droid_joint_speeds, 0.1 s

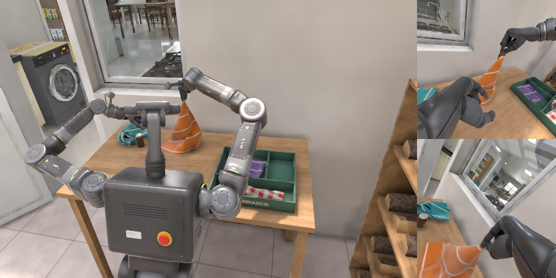R joints 143 15 -94 76 89 -56 38, 650 61 1043, 27 16 -95, 81 50 31, 0, tips 8 51 119, 18 43 121, 7 45 63, -10 43 56, -22 42 51. L joints 121 73 -77 105 128 -59 33, 514 212 972, -21 -74 -64, -96 28 0, 17, tips 15 -24 125, 15 -70 125, 6 -43 75, -10 -40 66, -22 -39 60. Torso joints 90. Base. Camera -551 -347 1605, 82 21 -53, 20 -98 -6

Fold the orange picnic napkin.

[0.21, 0.06, 0.08, 0.01, 0.04, -0.29, 0.12, 1.00, 0.000, 0.000, 0.000, 0.003, -0.010, -0.005, 0.000, 0.000, 0.000, 0.000, 0.000, 0.000, 0.000, 0.000, 0.000, 0.00, 0.00, 0.00, 0.00, 0.00, 0.00, 0.00, 0.82, 0.000, 0.000, 0.000, 0.000, 0.000, 0.000, 0.000, 0.000, 0.000, 0.000, 0.000, 0.000, 0.000, 0.000, 0.000, 0.000, 0.000, 0.000, 0.00]
